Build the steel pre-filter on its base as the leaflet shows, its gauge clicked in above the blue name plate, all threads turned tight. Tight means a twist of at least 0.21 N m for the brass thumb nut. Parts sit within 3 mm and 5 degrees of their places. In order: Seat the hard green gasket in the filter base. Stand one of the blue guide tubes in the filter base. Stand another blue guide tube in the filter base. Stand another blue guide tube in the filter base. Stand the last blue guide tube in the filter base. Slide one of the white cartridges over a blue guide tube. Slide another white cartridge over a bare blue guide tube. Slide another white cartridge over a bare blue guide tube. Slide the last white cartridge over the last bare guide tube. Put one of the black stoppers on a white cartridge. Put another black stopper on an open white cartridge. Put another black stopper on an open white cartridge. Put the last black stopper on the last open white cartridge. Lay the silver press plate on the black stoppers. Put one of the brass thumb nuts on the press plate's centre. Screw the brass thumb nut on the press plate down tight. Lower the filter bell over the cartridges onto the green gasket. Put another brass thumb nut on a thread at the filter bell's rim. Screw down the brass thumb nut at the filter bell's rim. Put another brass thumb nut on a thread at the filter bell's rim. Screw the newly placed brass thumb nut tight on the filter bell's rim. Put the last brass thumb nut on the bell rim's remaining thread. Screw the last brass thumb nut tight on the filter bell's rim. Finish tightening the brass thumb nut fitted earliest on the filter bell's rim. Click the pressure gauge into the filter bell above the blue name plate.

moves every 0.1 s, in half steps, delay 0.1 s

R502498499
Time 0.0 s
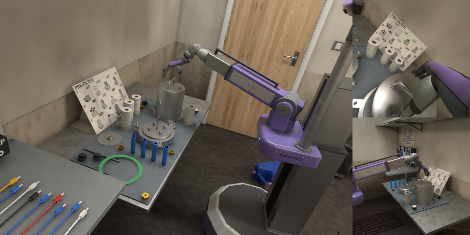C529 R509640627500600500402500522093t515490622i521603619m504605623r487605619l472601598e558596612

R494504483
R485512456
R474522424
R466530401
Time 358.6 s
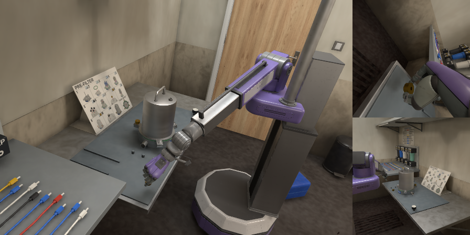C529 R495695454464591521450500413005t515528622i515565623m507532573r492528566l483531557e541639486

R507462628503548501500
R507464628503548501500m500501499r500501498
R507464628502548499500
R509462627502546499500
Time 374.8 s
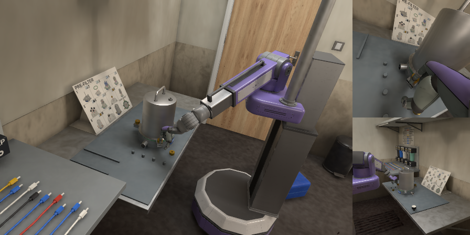C529 R505690514483598489446500584019t515518622i516569622m506536587r492532579l482532571e551632513

R473500536i499512500
R498500529i499511500
R518498516i500502500
R527498507i500497500
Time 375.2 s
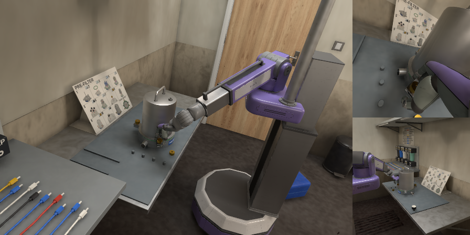C529 R501690520483598489446500584025t515518622i515581623m506536587r492532579l482532571e546632517

R532498508
R538500507i500495500
R543498498i499492500
R545498478i500489500
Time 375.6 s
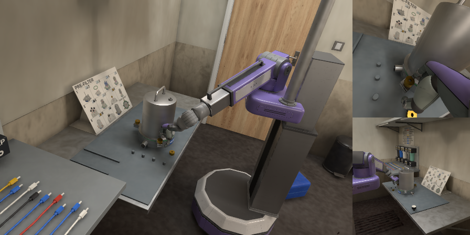C529 R507690521483598489446500584027t515518622i515585623m506536587r492532579l482532571e552632519

R530498469i500488500
R507500473i502488500
R486500484i501497500
R474498490i500503500
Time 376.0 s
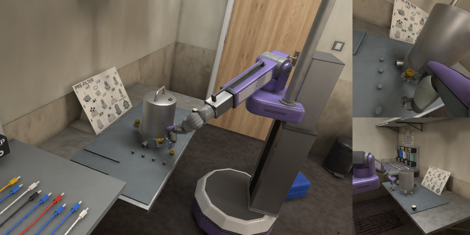C529 R511690516483598489446500584021t515518622i515573623m506536587r492532579l482532571e556632515

R466498493
R462498497i499505500
R458498510i500508501
R458498528i499511501
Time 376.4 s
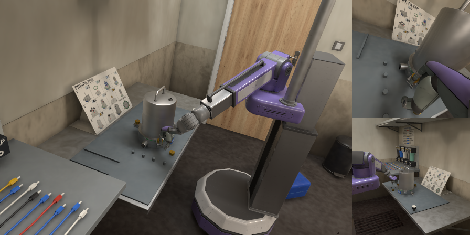C529 R505690514483598489446500584019t515518622i515569622m506536587r492532579l482532571e551632513

R469500534i499513501
Ri499511500
R497498508i500502500
Ri500497500
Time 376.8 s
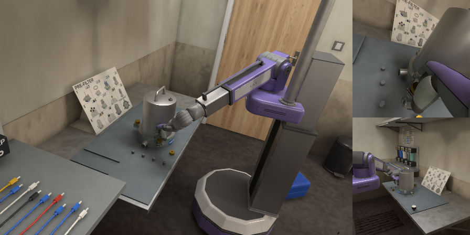C529 R499690519483598489446500584025t515518622i515581623m506536587r492532579l482532571e545632517

Ri500496500
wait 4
R510498507
R519498509
R526498510
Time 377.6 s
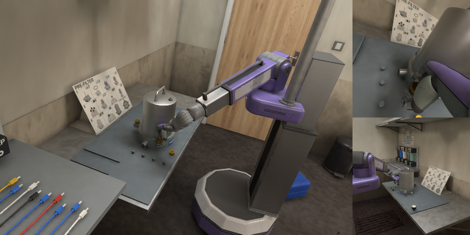C529 R500690519483598489446500584024t515518622i515577623m506536587r492532579l482532571e546632517

R527500507
R536500508
R544498504i499494500
R545498488i499490500
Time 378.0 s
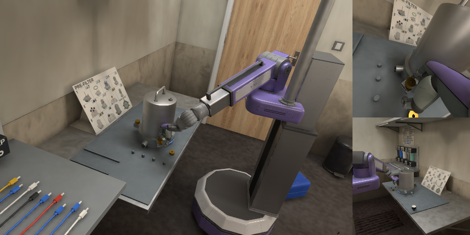C529 R506690521483598489446500584028t515518622i515585623m506536587r492532579l482532571e551632519

R538498472i500488500
R518498468i501487500
R496498477
R479500487i500501500
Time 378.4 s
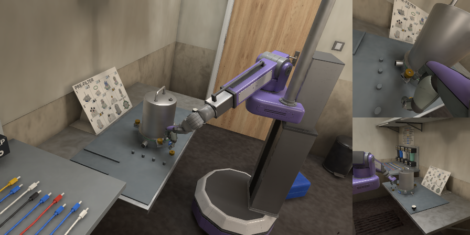C529 R511690516483598489446500584022t515518622i515573623m506536587r492532579l482532571e557632516

R471500493i500504500
R465498496
R460498503i500506501
R457498517i500509501
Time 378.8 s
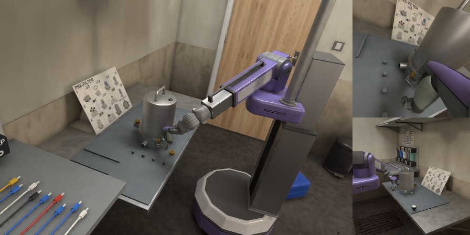C529 R506690514483598489446500584019t515518622i515569622m506536587r492532579l482532571e552632513

R462500532i499512501
R484498533i499514500
R509498525i498512499
R524498514i500501500
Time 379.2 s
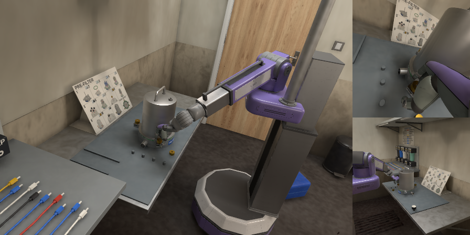C529 R500690519483598489446500584025t515518622i515580623m506536587r492532579l482532571e546632516

R530500508i500496500
R534500507i500494500
R541498503i499491500
R545498488i499488500
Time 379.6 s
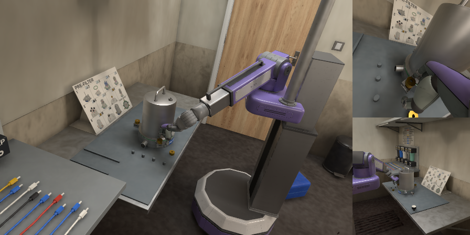C529 R506691521483598489446500584028t515518622i515586623m506536587r492532579l482532571e551632519

R542498470i500486500
R520498467i502486500
R496498477i501493500
R478498490i500502500
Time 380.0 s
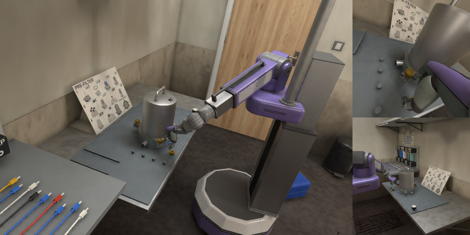C529 R512690516483598489446500584021t515518622i515572623m506536587r492532579l482532571e557632516

R469500494i500505500
R463498497
R461498500i500506501
R459498516i500509501
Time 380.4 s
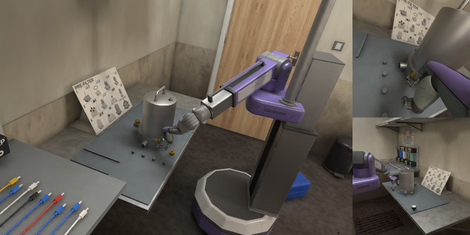C529 R506690515483598489446500584019t515518622i515569622m506536587r492532579l482532571e552633513

R462500532i499511501
R476500530i499512500
Ri498513500
R500498504i500501500
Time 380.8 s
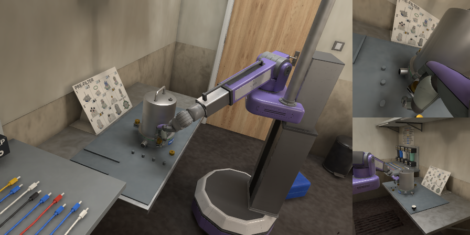C529 R499690519483598489446500584025t515518622i515580623m506536587r492532579l482532571e545633516

Ri500497500
Ri500495500
hold
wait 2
R502476499500498500500t500499500i500498500
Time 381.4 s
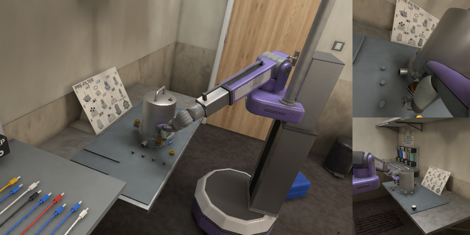C529 R499690519483598489446500584023t515518622i515577623m506536587r492532579l482532571e545633517

R503454497500494500500t500498500i500497500
R509450487505474496500t501504499i501492499m500499499r500499498l500500499
R515462476508454490500t500503500i500500499m500500499r500499499l500501500
R519478469513436485500i499502500m500501500
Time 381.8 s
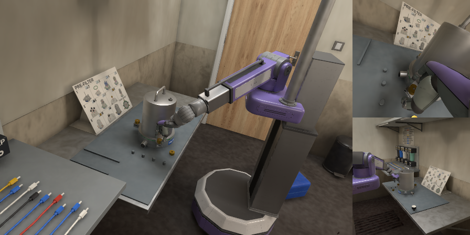C529 R500683517486598489437500577020t515519622i516571623m506536586r492531578l482532570e547627517

R518488472518426486500i499504500m500500501l500500501
R515496480522422486500
R509498487526422489500
R505500496529422491500
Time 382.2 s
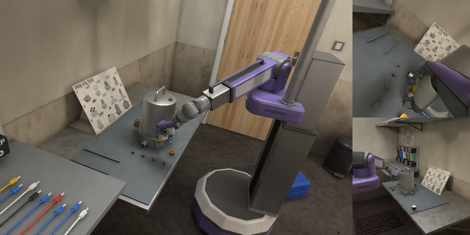C529 R504681512500600500407500538020t515520622i515575623m506536587r492531578l481532570e551623519

R502500505529422496500
R499500513530424499500
R497498519530424504500
R497498523529422507500
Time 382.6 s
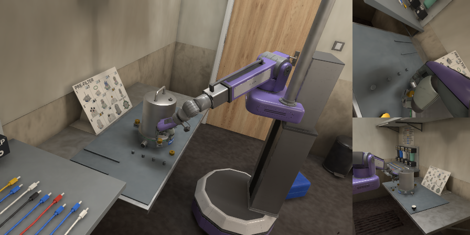C529 R504682514497598520401500486020t515520622i515575622m506536587r492531578l481532570e552623524

R497500528526422510500
R498502529524420514500
R498502529518422516500
R501502526514428516500
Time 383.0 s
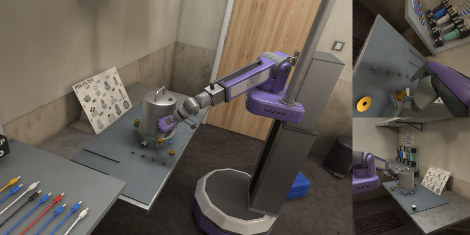C529 R503682519476592530423500437020t515520622i515575622m506536587r492531578l481532570e554624534

R502506523511436515500
R501512522508442514500
R502522519505446511500
R502532514504458509500
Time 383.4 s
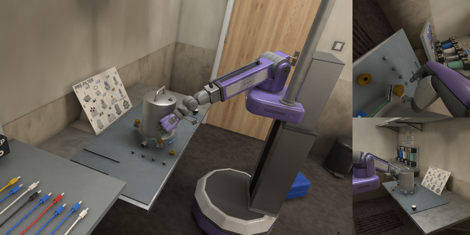C529 R502683523455586522456500410020t515520622i515575622m506536587r492531578l481532570e555627546

R501538506501476506500
R501538502
R501522502
hold
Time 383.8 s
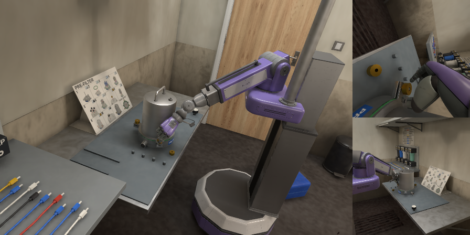C529 R502691524449585516470500405020t515520622i515575622m506536587r492531578l481532570e554634551

hold
hold
R503498501t500501500i500500501
Rt501506499i501497500m500500499l501500500
R503500503t502519495i502484498m500499497r500499497l501500498
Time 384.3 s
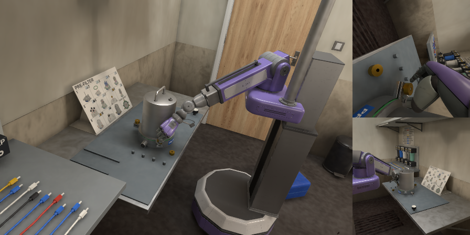C529 R502691524449585516470500405020t515521622i515575623m506536587r492531578l481532570e554635551

Rt500503500i500498500m500501500r499500500l501500500
R503498501t499497501i499499500m500500501
Rt501508498i501493499m500500499r500501500l501500500
Rt503526491i504475493m500498496r501499496l501500497
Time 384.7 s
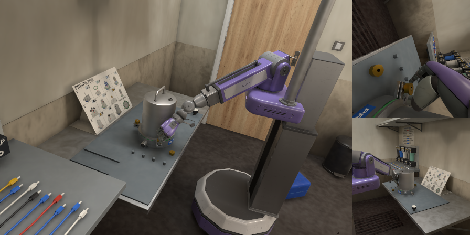C529 R502691524449585516470500405013t515525622i515570623m506536587r491531578l482532570e554635551

Rt505538482i506463485l502499496
Rm500498496r500499496l502499496
Rt504536482m500498496r500499496l502499496
Rm500499496r500499496l501499496
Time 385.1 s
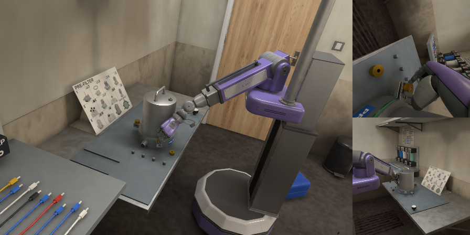C529 R502691524449585516470500405006t516529621i517565622m506534582r492530574l483531565e554635551

Rm500499496r500499496l501499496
Rm500499496r500499496l501500497
Rm500499496r500499496l500500497
Rm501499496r500499496
R498500501502508499500m501499496r500499496l500500498
R498500501502522499500
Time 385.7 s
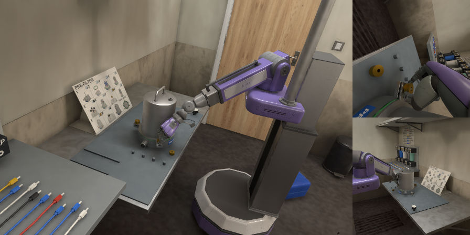C529 R502691524449585516470500405005t516529621i517565622m507532575r492528568l483530559e554635551

R497500499500534500500t505535482m500500497r500500497l500501499
R497500497500538500500
R497498497500538500500t505529487i504473490m500501498r500500497l500501499
R497498497500540500500m500501498r500501498
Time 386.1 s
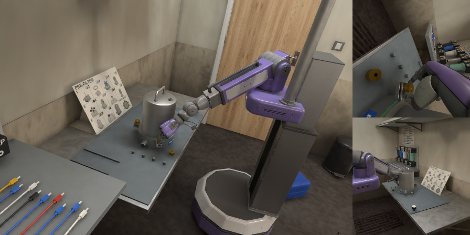C529 R502691524454585525453500412004t515529621i517565622m507532571r492528565l483531557e556635546

R497498499500540500500t506532484i506469488
R496498500501540502500t507536482i507466486r499501498
R496498500501540502500
R496498502501542502500l501500501
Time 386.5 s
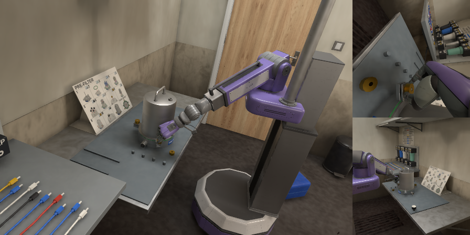C529 R502691523462585537432501427005t514529621i515565622m507533570r492529564l483531556e558635538

R496498502500542500500r500500499
R496498502500540500500
R495498502500540500500
R495498502501542502500
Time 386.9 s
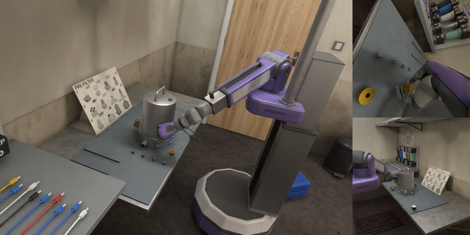C529 R502691523473585545415500448004t514530621i515565622m507533570r492529564l483531556e557635530

R497498503501536502500
R498498505500526500500
R500498504500518500500
R499498503500516500500
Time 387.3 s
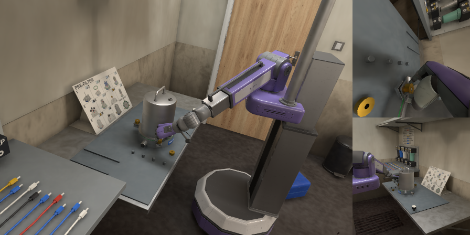C529 R501691523483585550405499469005t514529621i515565622m507533570r492529564l483531556e554636523

R499498503500514500500
R499498503499514498500
R499498503501514497500
R501498502502514499500
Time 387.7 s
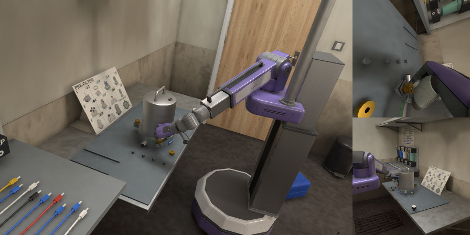C529 R501691523488585551403499478005t513529621i515565622m507533570r492529564l483531556e552636520

R501498502500514500500
R501498502500514500500
R499496503500514500500t510536481
R501496502500514500500
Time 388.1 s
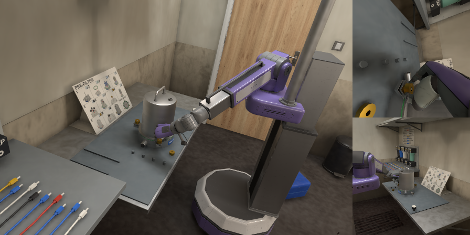C529 R501691523492585553401500486005t512529621i515565622m507533570r492529564l483531556e551636517

R501498502499514498500
R501498502499514498500
R501498502500500500500
hold
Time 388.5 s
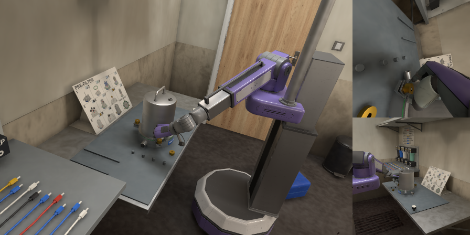C529 R501691523497585553400500495005t512529621i516564622m507533570r492529564l483531556e549636515

Rt512537480
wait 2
Rt511535483i505470488
Rt505517494i502486496r500500499
Rt500499500i499500500r500500499l499500500
Ri499501500r499500500l500500499
Rr499500500l501500500
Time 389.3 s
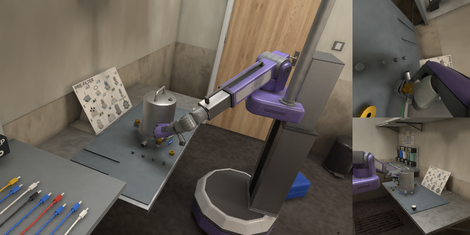C529 R501691523495585553400499492006t512527622i516565622m507533570r492529564l483531556e549636516

Rt501500500i500501500r500500501l501500500
Rt501499500i500501500r501500500
Rt501495499i499506500m500500503r500500502l500500502
Rt502492499i499511500m499502506r500500503l500500505
Rt502495500i500509500m499502508r499501509l500500510
